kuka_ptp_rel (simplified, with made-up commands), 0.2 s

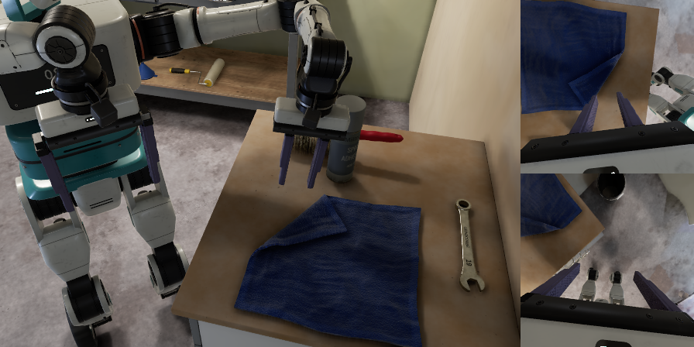R joints 121 6 -93 73 -61 98 -111, 440 19 1104, 0 0 -100, 0 -100 0, 128. L joints 113 62 -102 90 107 -96 -2, 469 354 1001, -1 -13 -99, -51 -85 12, 45. Torso joints 327. Camera 1012 -12 1620, -65 34 -68, 46 89 0

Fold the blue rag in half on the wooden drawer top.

L: PTP_REL {A1 -3.76, A2 -4.23, A3 -0.37, A4 -9.74, A5 -3.35, A6 1.27, A7 -13.67}
L: GRIP(28.6)
